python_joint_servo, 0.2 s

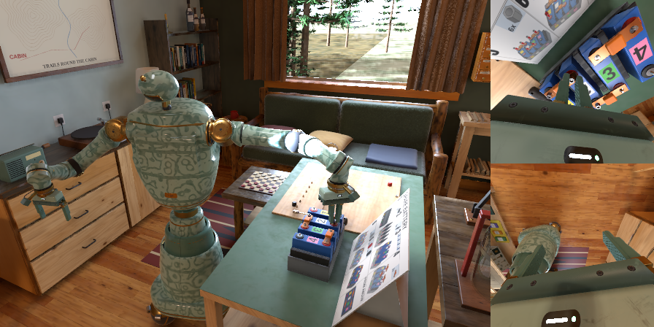R joints 14 52 5 115 164 164 124, 375 -430 48, -9 0 -100, 0 -100 0, 110. L joints 42 87 -28 64 123 -114 -148, 373 701 143, 1 1 -100, 34 -94 0, 12. Torso joints 306. Base. Camera 1379 575 802, -90 -17 -41, -17 98 -2
right.servo_j([0.239, 0.903, 0.083, 2.000, 2.865, 2.866, 2.161])
right.gripper.move(0.110)
left.servo_j([0.739, 1.519, -0.486, 1.113, 2.145, -1.988, -2.576])
left.gripper.move(0.012)
torso.move(0.306)
base.move(0.000, 0.000, 0.000)

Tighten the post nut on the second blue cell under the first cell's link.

left.servo_j([0.741, 1.518, -0.486, 1.112, 2.150, -1.993, -2.574])
left.gripper.move(0.024)
